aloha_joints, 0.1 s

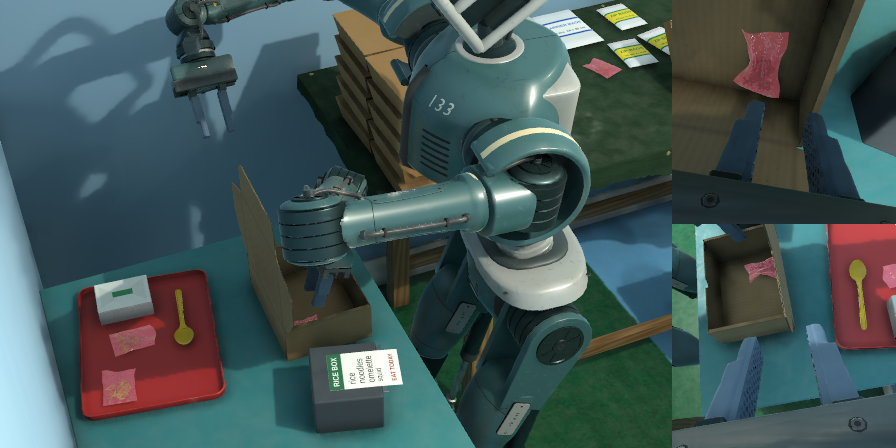R joints 79 73 -77 97 -49 79 -77, 423 -269 274, -8 71 -70, 99 13 1, 34. L joints 97 9 -119 124 65 -72 126, 319 17 112, 27 2 -96, -9 100 0, 30. Torso joints 449. Base. Camera 544 1316 1349, -15 -75 -64, -97 23 -4
[1.693, 0.155, -2.082, 2.156, 1.138, -1.249, 2.202, 0.27, 1.376, 1.276, -1.349, 1.700, -0.854, 1.387, -1.341, 0.31, 0.449, 0.000, 0.000, 0.000]

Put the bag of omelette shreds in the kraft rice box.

[1.725, 0.232, -2.106, 2.241, 1.098, -1.248, 2.198, 0.27, 1.378, 1.275, -1.348, 1.702, -0.855, 1.388, -1.337, 0.31, 0.449, 0.000, 0.000, 0.000]
